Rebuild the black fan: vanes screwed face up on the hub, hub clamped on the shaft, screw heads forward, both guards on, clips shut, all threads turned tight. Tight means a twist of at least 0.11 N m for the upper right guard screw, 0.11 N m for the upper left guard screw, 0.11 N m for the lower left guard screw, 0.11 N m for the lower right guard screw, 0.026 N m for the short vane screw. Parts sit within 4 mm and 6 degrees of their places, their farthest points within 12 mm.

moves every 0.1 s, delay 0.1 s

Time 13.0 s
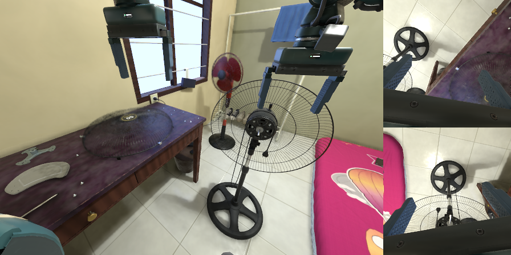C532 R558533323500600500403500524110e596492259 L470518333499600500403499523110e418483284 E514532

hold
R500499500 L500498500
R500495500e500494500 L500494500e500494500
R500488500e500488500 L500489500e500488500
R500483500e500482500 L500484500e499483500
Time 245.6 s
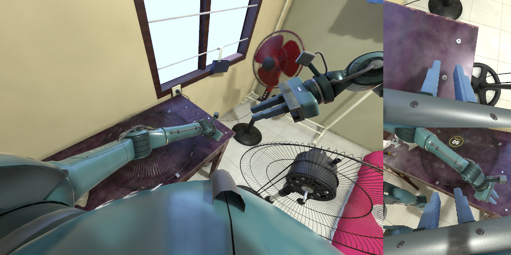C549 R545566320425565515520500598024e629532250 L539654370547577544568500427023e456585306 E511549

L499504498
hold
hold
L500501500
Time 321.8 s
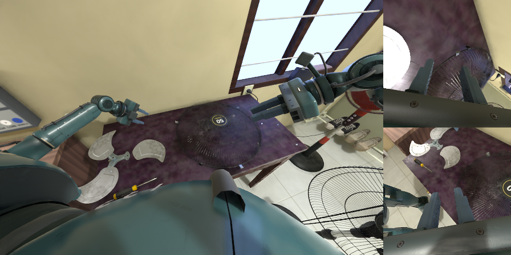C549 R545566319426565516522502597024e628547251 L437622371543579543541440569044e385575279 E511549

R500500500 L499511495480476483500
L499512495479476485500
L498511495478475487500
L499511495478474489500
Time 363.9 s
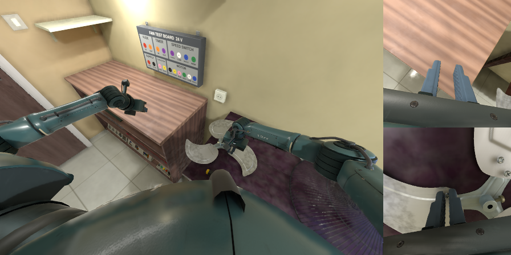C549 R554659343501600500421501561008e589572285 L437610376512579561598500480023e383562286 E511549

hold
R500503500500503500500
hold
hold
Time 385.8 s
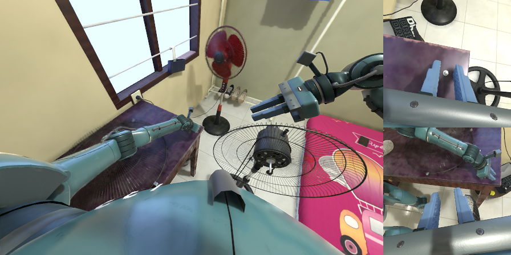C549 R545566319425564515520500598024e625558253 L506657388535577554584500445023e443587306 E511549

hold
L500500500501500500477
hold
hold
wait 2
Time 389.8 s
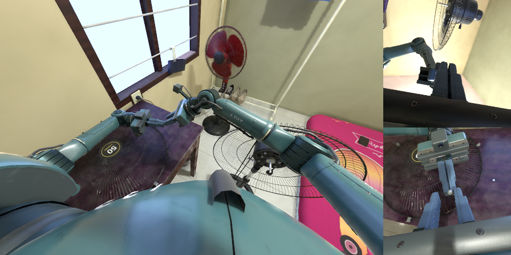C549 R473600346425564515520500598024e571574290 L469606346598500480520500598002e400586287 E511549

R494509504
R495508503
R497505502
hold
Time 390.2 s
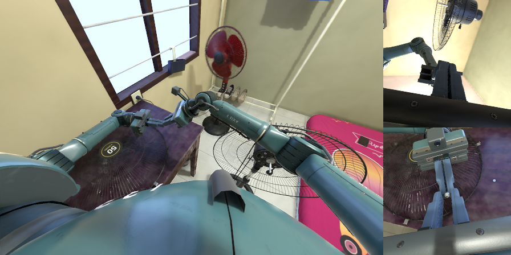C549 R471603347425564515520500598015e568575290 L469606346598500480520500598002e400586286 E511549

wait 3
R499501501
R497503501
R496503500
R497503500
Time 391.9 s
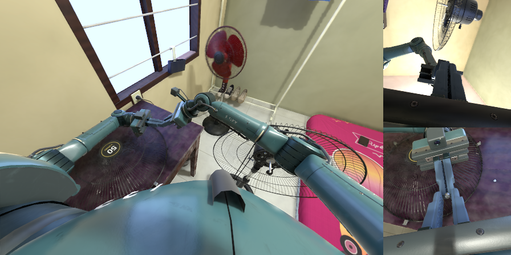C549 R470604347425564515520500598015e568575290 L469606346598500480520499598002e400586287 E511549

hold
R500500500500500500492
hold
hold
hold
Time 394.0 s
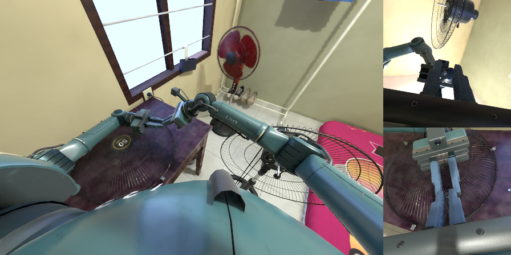C549 R470604347425564515520500598008e570575289 L469606346598500480520499598020e402586290 E511549

B476501571
B475501574
B476501573
B477501569
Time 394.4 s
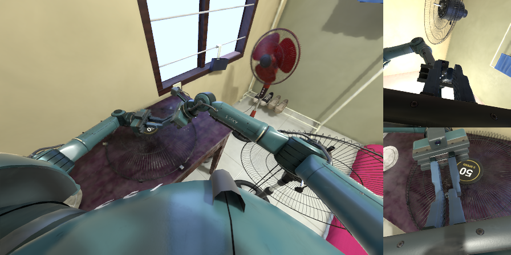C549 R470604347425564515520500598008e570575289 L469606347598500480520499598020e402586291 E511549

B480501561
B483501550
B487501538
B492501523
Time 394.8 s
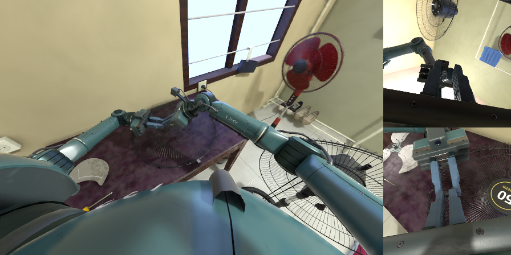C549 R470604347425564515520500598008e569575290 L469606347598500480520499598020e401586289 E511549

B498501509
B501502506
B501504512
B500507522
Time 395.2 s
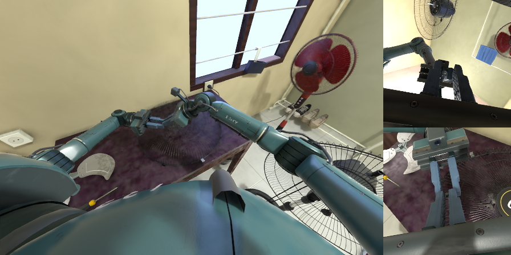C549 R470604347425564515520500598008e568575289 L469606346598500480520499598020e400586287 E511549

B500510532
B501512540
B501515548
B501517555
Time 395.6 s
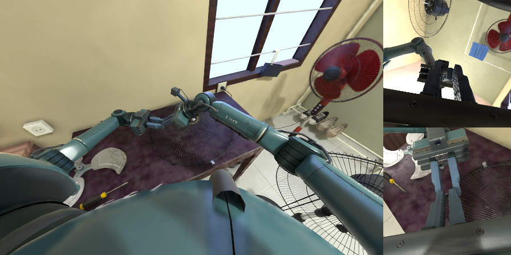C549 R470604347425564515520500598008e570575288 L469606347598500480520499598020e402586288 E511549

B500519561
B500521567
B501523572
B501524576
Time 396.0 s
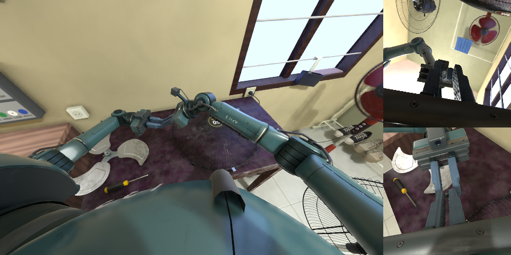C549 R470604347425564515520500598008e571575288 L469606347598500480520499598020e403586289 E511549

B501525580
B500525582
B500526583
R500500500 B500526584
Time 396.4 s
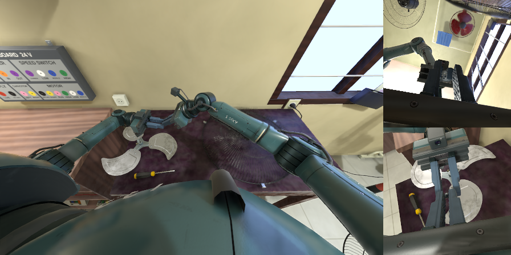C549 R470604347425564515520500598008e571575287 L469606346598500480520499598020e403586289 E511549

B501526585
B501526583
B501526581
B500524577
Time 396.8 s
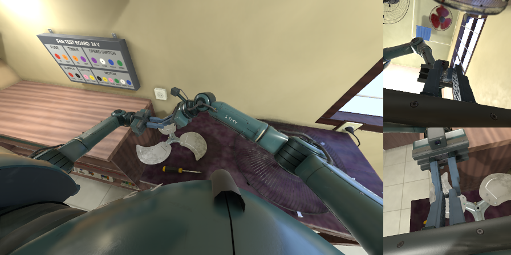C549 R470604347425564515520500598008e571575287 L469606347598500480520499598020e403586289 E511549

L500500499 B500523574
B500521569
B501520563
B501518558
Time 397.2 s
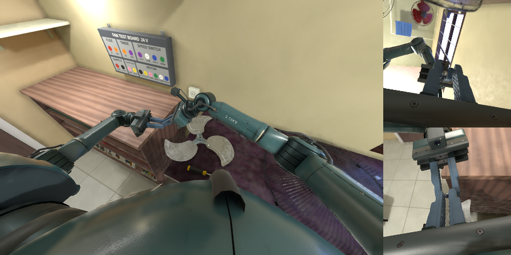C549 R470604347425564515520500598008e570575288 L469606346598500480520499598020e403586289 E511549

B501516551
B501513543
B501511535
B500508526
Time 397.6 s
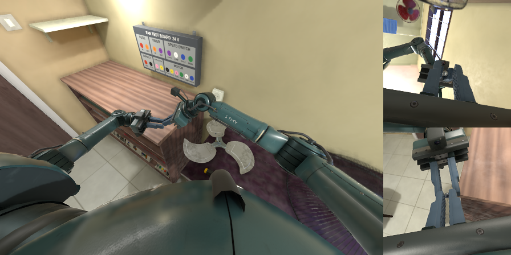C549 R470604347425564515520500598008e569575289 L469606346598500480520499598020e402587288 E511549

B500505518
B500503509
hold
hold
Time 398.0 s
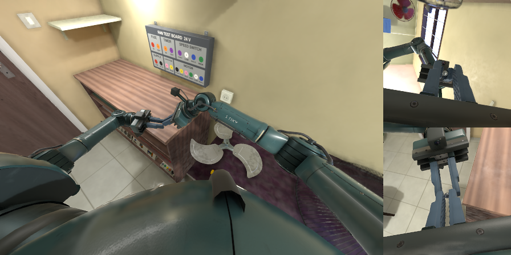C549 R470604347425564515520500598008e568575290 L469606346598500480520499598020e400587287 E511549

hold
hold
hold
R508497499505496499500 L487500503501500500503
R517495498510491498500 L476500505503499501500
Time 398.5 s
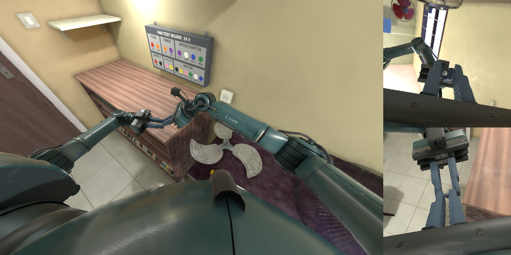C549 R470604347425564515520500598008e568575290 L469606346598500480520499598020e400586287 E511549

R531504499512487496500 L474502506512497506500
R541516500512484493500 L479504506522495510500
R548523500510480490500 L482504506529494513500
R548524500509477488500 L484504506530494513500e476486484
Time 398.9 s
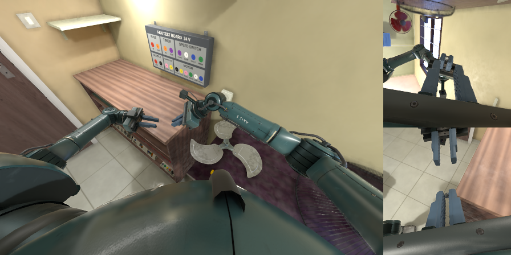C549 R480605347426566513505486599008e576575288 L461606348598508483518488598023e396583285 E511549

R549525500509476487500 L485504507531494514500
R549525500509476486500 L486504508531495515500
R550525501509476486500 L487503510530496516500
R550524501509476486500 L488503512529498517500
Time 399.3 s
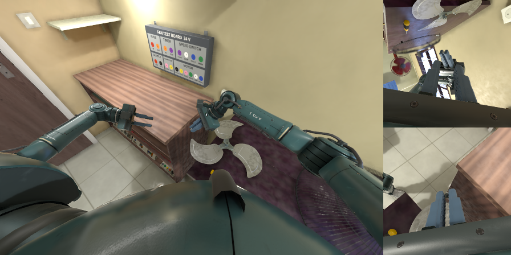C549 R503616347438579499466474590008e582572288 L453608352594533503517446582023e386578278 E511549

R551524501509476486500 L490503514528500519500
R551524501509477486500 L492503515527502521500
R551524502509477486500 L492502516525504523500e493485502
R550524502508476486500 L492502515523506524500e495485506
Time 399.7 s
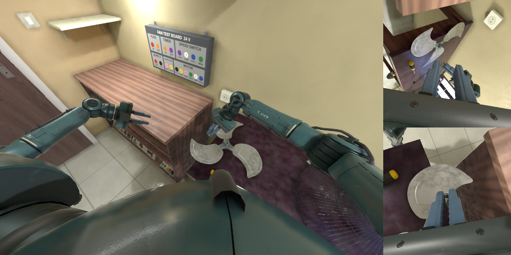C549 R522625347455589492436474572008e586569288 L449609356584550519532425558023e381573274 E511549

R551524503509476486500 L491502515520508526500
R551524503509476486500 L491503514518510527500
R552523503509476486500 L490502515517510528500
R549524503509476487500 L490502515517510529500
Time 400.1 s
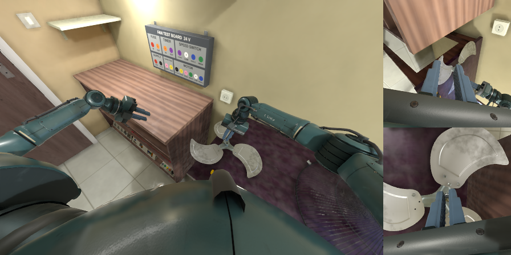C549 R546637348479597492409484538008e590568286 L445610364562571532567430524023e380568278 E511549

R543527503508478489500 L490501515517510528500
R534531503506479490500 L490501516517511529500
R519530502503484494500 L489501516517511529500
R506528500501488497500 L489500516517510528500
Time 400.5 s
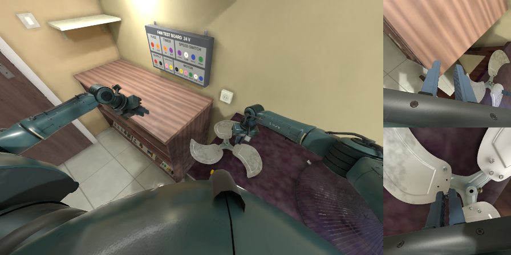C549 R563646349495600498401496509008e592569284 L442611369539582543590456501023e382566282 E511549

R501517500501494499500 L491499513514508523500
L494498510511506517500
L497499505506504510500
hold
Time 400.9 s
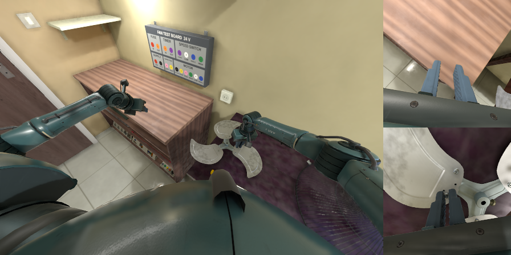C549 R566656349500600500400500494008e590572284 L438610376515580558598494482023e384567284 E511549

hold
hold
R502504499
R504507498499500499500
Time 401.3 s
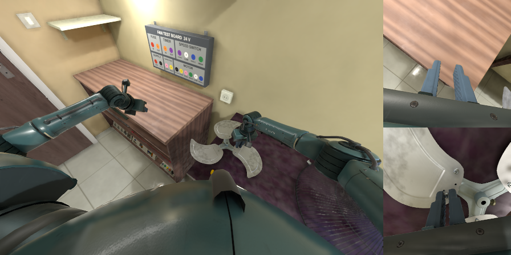C549 R566656349500600500400500494008e590572284 L437610376512579560598500480023e384567285 E511549

R503506499
R501501500500500500500
R500500500
R500500500
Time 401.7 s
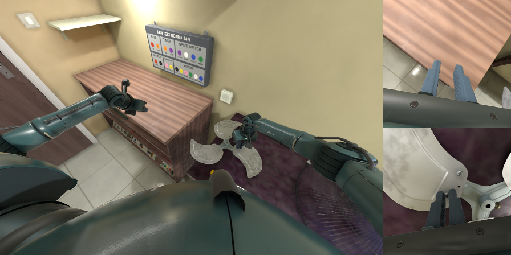C549 R567658349500600499400500495008e589573284 L437610376512579560598500480023e384567285 E511549

hold
hold
R500501501
R500502502
R500503501
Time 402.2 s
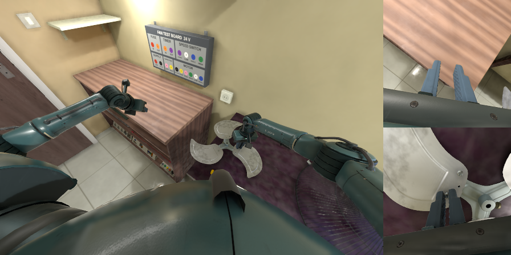C549 R567658349500600500400500495008e589573284 L437610376512579560598500480023e384567285 E511549

R500503501500503500500
R500502500500522500500
R500501500500543500500
R500501500500554500500
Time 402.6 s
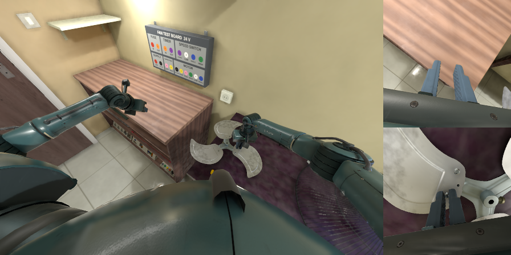C549 R567659350500600500401500516008e588573285 L437610376512579560598500480023e384567285 E511549

R501501500500556500500
R501501500500556500500
R500501500500552500500
R500501500500534500500
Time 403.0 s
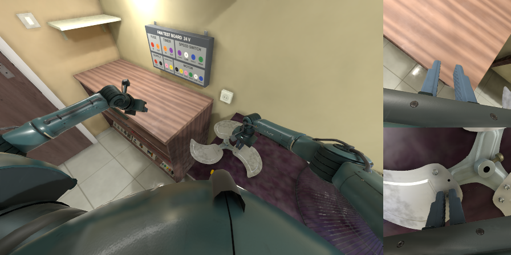C549 R567659350500600500443500582008e588574284 L437610376512579560598500480023e384567285 E511549

hold
hold
hold
R500502499500522500500
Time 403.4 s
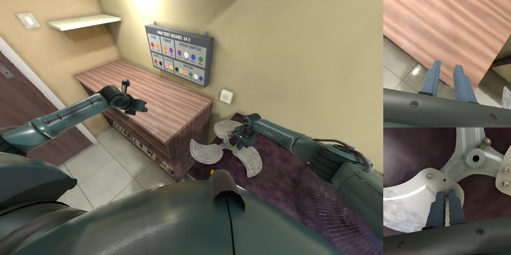C549 R567659350500600500461500592008e588575284 L437610376512579560598500480023e384567285 E511549

R500502499500544500500
R500502499500554500500
R500502500499554500500
R500502500499555500500
